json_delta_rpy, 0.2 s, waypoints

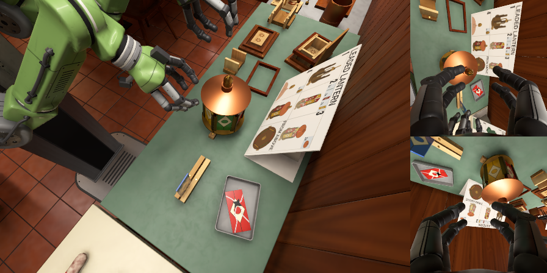R 512 199 313, 56 32 -77, -50 87 0, 47, tips 18 -32 147, 18 32 146, -18 31 147, -18 -31 147. L 513 363 379, 57 14 -81, 82 -5 57, 50, tips 19 33 146, 18 -33 147, -18 -34 146, -18 34 147. Base. Camera 692 -45 703, -21 37 -91, 88 47 -1

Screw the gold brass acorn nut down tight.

{"right": {"position": {"x": 0.4, "y": 0.3, "z": -0.3}, "thumb": {"thumb_x": 0.0, "thumb_y": 0.0, "thumb_z": 0.1}, "index": {"index_x": 0.0, "index_y": 0.2, "index_z": 0.0}, "middle": {"middle_x": 0.0, "middle_y": -0.1, "middle_z": 0.1}, "ring": {"ring_x": 0.0, "ring_y": 0.1, "ring_z": 0.1}}, "left": {"position": {"x": -11.5, "y": -4.9, "z": 10.2}, "rotation": {"roll": -1.1, "pitch": -4.2, "yaw": 2.6}, "thumb": {"thumb_x": 0.1, "thumb_y": 0.4, "thumb_z": 0.2}, "index": {"index_x": 0.0, "index_y": -0.3, "index_z": -0.1}, "middle": {"middle_x": 0.0, "middle_y": 0.2, "middle_z": -0.1}, "ring": {"ring_x": 0.0, "ring_y": -0.5, "ring_z": 0.0}}, "base": {"forward": 0.0, "left": 0.1, "turn_left": 0.0}}
